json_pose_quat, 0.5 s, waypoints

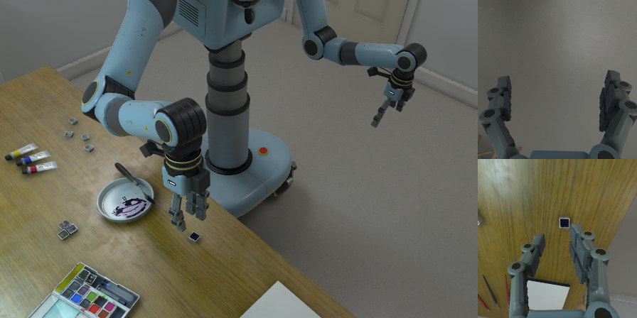R 476 -557 823, 7 -9 -99, -17 98 -10, 34. L 484 241 624, -8 0 -100, 0 100 0, 104. Camera 903 -845 1505, -50 50 -71, 70 71 0
{"right": {"position": [0.476, -0.557, 0.823], "rotation": [0.029, -0.087, 0.995, -0.048], "gripper": 0.034}, "left": {"position": [0.484, 0.241, 0.624], "rotation": [0.043, 0.000, -0.999, 0.000], "gripper": 0.104}}

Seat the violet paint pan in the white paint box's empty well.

{"right": {"position": [0.477, -0.553, 0.802], "rotation": [0.030, -0.089, 0.994, -0.046]}, "left": {"position": [0.484, 0.241, 0.623]}}
